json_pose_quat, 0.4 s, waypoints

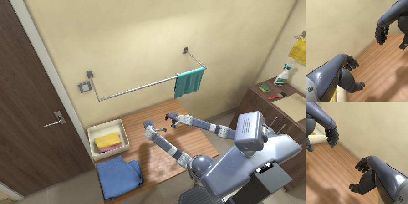R 603 91 968, 25 11 -96, 95 18 26, 51, tips 15 14 125, 21 80 126, 4 80 126, -12 81 122, -27 83 109. L 610 251 967, 24 -13 -96, -93 27 -27, 52, tips 15 -13 124, 21 -80 126, 4 -80 125, -13 -81 122, -28 -83 109. Base. Camera -173 605 2159, 63 -30 -72, -43 -90 0
{"right": {"position": [0.603, 0.091, 0.968], "rotation": [0.062, 0.627, 0.767, 0.121], "gripper": 0.051, "thumb": [0.015, 0.014, 0.125], "index": [0.021, 0.080, 0.126], "middle": [0.004, 0.080, 0.126], "ring": [-0.012, 0.081, 0.122], "little": [-0.027, 0.083, 0.109]}, "left": {"position": [0.610, 0.251, 0.967], "rotation": [0.056, -0.593, 0.794, -0.126], "gripper": 0.052, "thumb": [0.015, -0.013, 0.124], "index": [0.021, -0.080, 0.126], "middle": [0.004, -0.080, 0.125], "ring": [-0.013, -0.081, 0.122], "little": [-0.028, -0.083, 0.109]}, "base": [0.000, 0.000, 0.000]}

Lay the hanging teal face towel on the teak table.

{"right": {"position": [0.604, 0.091, 0.967], "rotation": [0.062, 0.627, 0.767, 0.120]}, "left": {"rotation": [0.056, -0.593, 0.794, -0.127]}, "base": [-0.016, -0.071, 0.002]}
